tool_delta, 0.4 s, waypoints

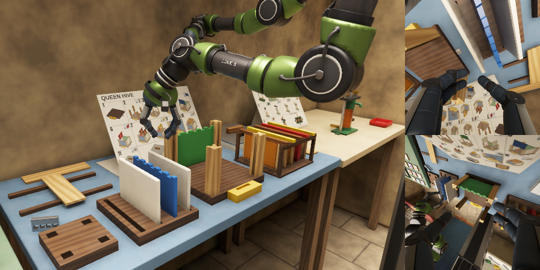R -34 86 1195, 3 82 -57, 49 48 72, 75, tips 0 -46 146, 12 46 147, -12 46 147. L -108 249 829, -3 97 23, -98 1 -18, 18, tips 0 18 145, 12 -17 147, -12 -17 147. Base. Camera 455, 1 29 96, 100 -3 0

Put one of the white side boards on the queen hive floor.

R500500500500500500501t500500500i500501500m500501500 L597560504488485443499t500500500i500500500m500500500 B500500500
